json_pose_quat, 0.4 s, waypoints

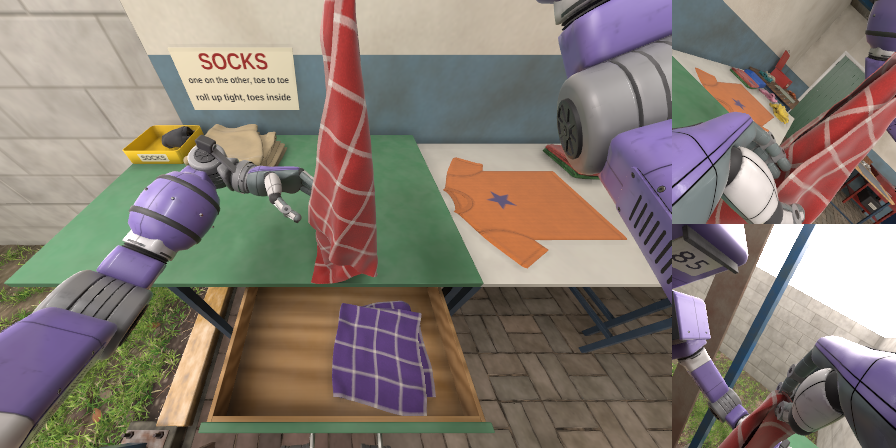R 468 -9 1297, -23 42 -88, -26 85 47, 0, tips 15 48 121, 22 55 125, 4 54 125, -13 49 122. L 466 49 999, -79 -57 -21, -58 81 0, 38, tips 15 -20 124, 21 -73 125, 4 -73 125, -12 -74 122. Base. Head 0 48. Camera 174 0 1283, 67 0 -74, 0 -100 0
{"right": {"position": [0.468, -0.009, 1.297], "rotation": [0.081, 0.154, -0.957, -0.232], "gripper": 0.000, "thumb": [0.015, 0.048, 0.121], "index": [0.022, 0.055, 0.125], "middle": [0.004, 0.054, 0.125], "ring": [-0.013, 0.049, 0.122]}, "left": {"position": [0.466, 0.049, 0.999], "rotation": [0.598, 0.237, -0.741, 0.193], "gripper": 0.038, "thumb": [0.015, -0.020, 0.124], "index": [0.021, -0.073, 0.125], "middle": [0.004, -0.073, 0.125], "ring": [-0.012, -0.074, 0.122]}, "base": [0.000, 0.000, 0.000], "head": [-0.001, 0.837]}

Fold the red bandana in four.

{"right": {"thumb": [0.018, 0.066, 0.112], "index": [0.020, 0.039, 0.119], "middle": [0.005, 0.047, 0.121]}, "left": {"position": [0.464, 0.048, 0.998], "rotation": [0.598, 0.237, -0.740, 0.193]}, "head": [-0.001, 0.835]}
